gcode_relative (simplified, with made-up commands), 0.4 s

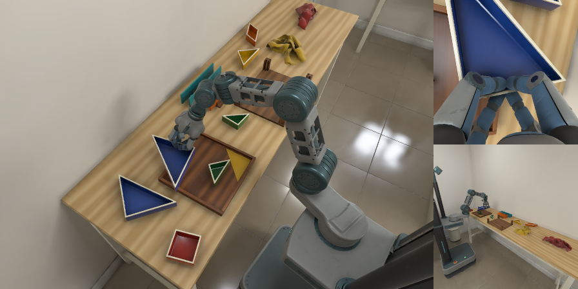R 673 131 108, 24 32 -91, 89 -45 8, 5, tips 0 -12 156, 13 0 157, 0 12 157, -14 0 156. Base. Camera 163 541 963, 38 -47 -80, -76 -65 2

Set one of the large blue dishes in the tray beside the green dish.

G91 G1 X-49.1 Y16.9 Z-3.6 A0.4 B0.1 C22.6 S0.0
